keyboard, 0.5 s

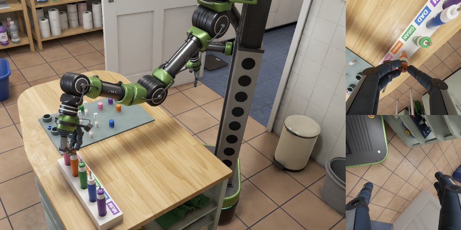R 140 1047 1794, -36 93 4, -92 -36 11, 126, tips 0 -75 146, 12 74 147, -12 74 147. L -298 817 884, 1 100 2, -31 3 -95, 12, tips 0 17 145, 12 -12 146, -12 -12 146. Base. Camera 1806, 4 59 81, 100 -6 0

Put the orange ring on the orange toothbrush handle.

L> f8 x12
